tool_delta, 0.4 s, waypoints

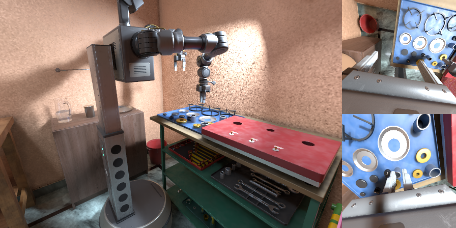R 230 267 1156, 0 100 -1, 45 0 -90, 18. L 76 43 1473, 0 100 0, 56 0 -83, 110. Base. Camera 436, -1 30 95, 100 2 0

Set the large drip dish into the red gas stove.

R558492599501501564500 L500500501500500500500 B500500500
